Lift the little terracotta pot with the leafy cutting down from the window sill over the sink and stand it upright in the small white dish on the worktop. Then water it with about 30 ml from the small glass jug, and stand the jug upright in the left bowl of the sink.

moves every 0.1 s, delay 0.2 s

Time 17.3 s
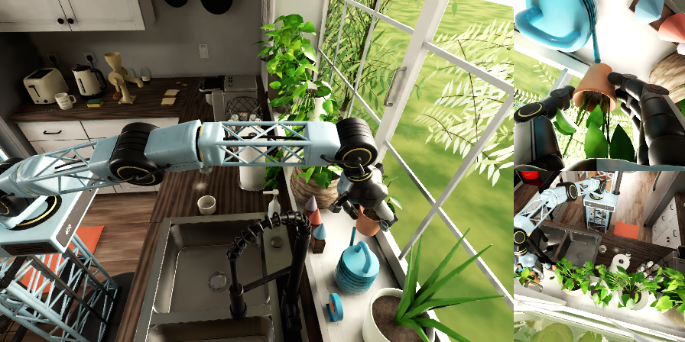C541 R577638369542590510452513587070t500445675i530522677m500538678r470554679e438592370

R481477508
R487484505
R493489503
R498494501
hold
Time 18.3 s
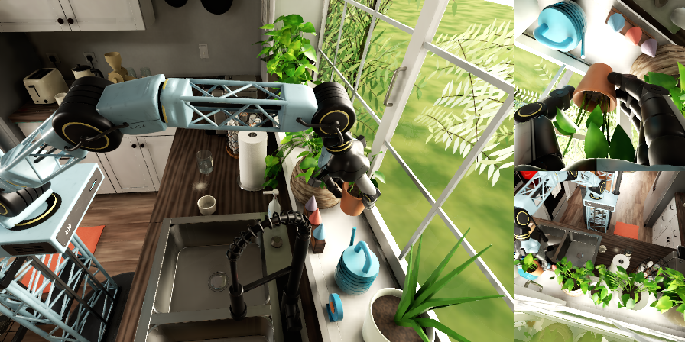C541 R564624373541591510452512587069t500445675i530522677m500538678r470554679e425568368

R469498502500512501500
R459499502500516501500e442439505
R452499503500518501500e437439509
R449500504500520501500e437443518
R450502506499522501500e440450525
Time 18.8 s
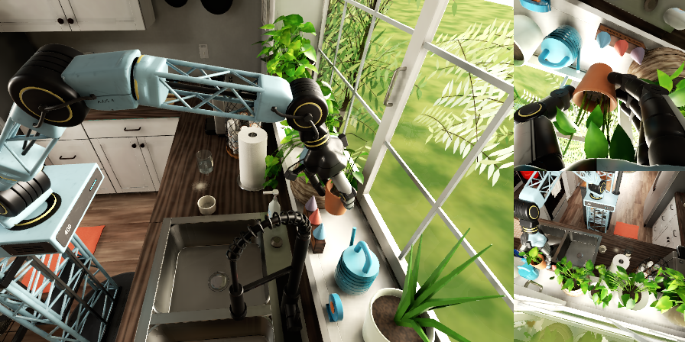C541 R550623374542590503469512594070t500445675i530522677m500538678r470554679e411551370

R455506510499523501500e447459528
R460509512500524502500e453467530
R464511515500525502500e461474530
R467514517499526502500
R471516520499527501500
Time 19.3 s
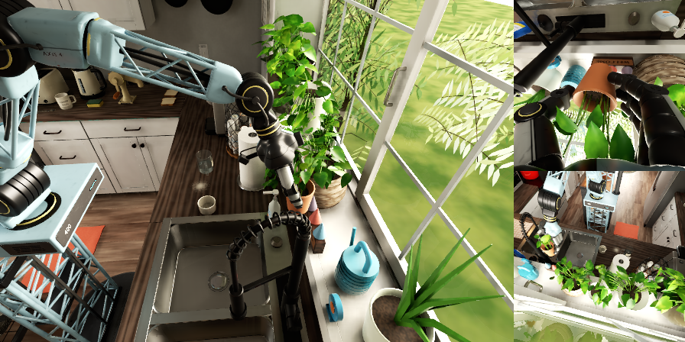C541 R524625377541590486508512599069t500445675i530522677m500538678r470554679e391533382

R474518522499528501500
R477520524499529502500
R479521525499529502500
R480521525499529501500
R479521525499529501500
